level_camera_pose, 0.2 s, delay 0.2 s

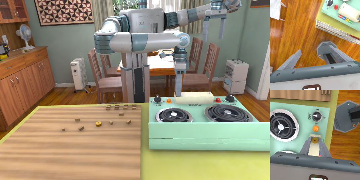R 201 388 836, 0 100 -1, 13 1 99, 35. L 476 178 1144, 0 100 0, -88 0 -47, 128. Base. Camera 507, -2 40 92, 100 5 0
R550597459500600499513501599035 L619545536500600500412500453128 B500500500

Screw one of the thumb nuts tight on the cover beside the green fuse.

R550597459500600500532500595023
